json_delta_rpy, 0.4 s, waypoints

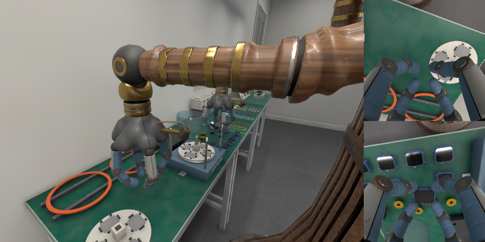R 428 -218 885, 1 0 -100, 80 60 0, 44, tips 0 -32 178, 31 0 178, 0 31 178, -32 0 178. L 433 298 913, -1 -1 -100, -89 45 0, 31, tips 0 26 178, 25 0 178, 0 -24 178, -26 0 178. Camera 155 545 1205, 51 -79 -34, -84 -55 1

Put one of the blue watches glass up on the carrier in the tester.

{"right": {"position": {"x": 3.1, "y": 74.8, "z": 67.9}, "rotation": {"roll": 0.0, "pitch": 0.3, "yaw": -36.6}, "grip": 0.15, "thumb": {"thumb_x": 0.0, "thumb_y": 8.7, "thumb_z": -3.4}, "index": {"index_x": -11.6, "index_y": 0.5, "index_z": -5.4}, "middle": {"middle_x": 0.5, "middle_y": -11.2, "middle_z": -4.8}, "ring": {"ring_x": 12.0, "ring_y": -0.3, "ring_z": -5.7}}, "left": {"position": {"x": -0.1, "y": 78.4, "z": -33.3}, "rotation": {"roll": 0.3, "pitch": -0.2, "yaw": 16.4}, "grip": 0.18, "thumb": {"thumb_x": 0.0, "thumb_y": 1.4, "thumb_z": 0.9}, "index": {"index_x": 2.3, "index_y": 0.0, "index_z": 1.3}, "middle": {"middle_x": 0.0, "middle_y": -2.8, "middle_z": 1.3}, "ring": {"ring_x": -1.4, "ring_y": 0.0, "ring_z": 1.2}}}
